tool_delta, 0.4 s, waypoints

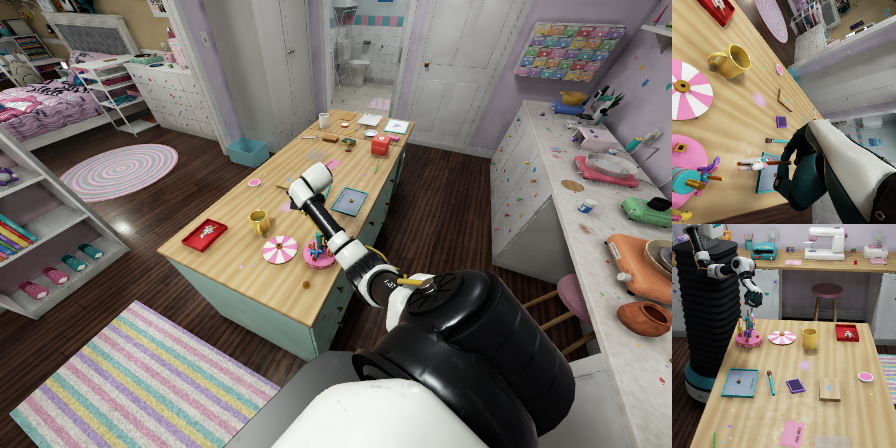R -67 559 656, 33 90 27, -66 2 75, 0, tips 18 36 106, 19 53 108, 7 44 67, -10 41 59, -21 41 54. Base. Head -44 47. Camera 801, 0 73 69, 100 1 0

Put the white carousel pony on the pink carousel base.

R497499502500500500500t500503498i500497498m500500500r500500500l500500500 B526532470 E503499
